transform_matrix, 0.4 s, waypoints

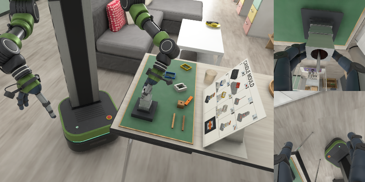R 600 -289 950, 13 -1 -99, -75 -66 -9, 126, tips 0 -75 146, 12 74 147, -12 74 147. L 609 179 899, -24 -23 -94, 74 -68 -2, 49, tips 0 33 145, 12 -33 146, -12 -33 147. Base. Camera 1228 -200 1518, -67 36 -65, 43 90 6
right matrix: 0.654 -0.746 0.130 0.600 -0.751 -0.660 -0.010 -0.289 0.093 -0.091 -0.992 0.950; gripper: 0.126; thumb: 0.000 -0.075 0.146; index: 0.012 0.074 0.147; middle: -0.012 0.074 0.147
left matrix: 0.634 0.736 -0.236 0.609 0.698 -0.677 -0.233 0.179 -0.331 -0.017 -0.943 0.899; gripper: 0.049; thumb: 0.000 0.033 0.145; index: 0.012 -0.033 0.146; middle: -0.012 -0.033 0.147
base: 0.000 0.000 0.000

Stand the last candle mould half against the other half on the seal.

right matrix: 0.653 -0.746 0.130 0.600 -0.751 -0.660 -0.011 -0.289 0.094 -0.091 -0.991 0.950
left matrix: 0.631 0.738 -0.240 0.608 0.698 -0.675 -0.241 0.179 -0.339 -0.016 -0.940 0.898; gripper: 0.060; thumb: 0.000 0.039 0.145; index: 0.012 -0.038 0.146; middle: -0.012 -0.038 0.147
base: 0.000 0.000 -0.001
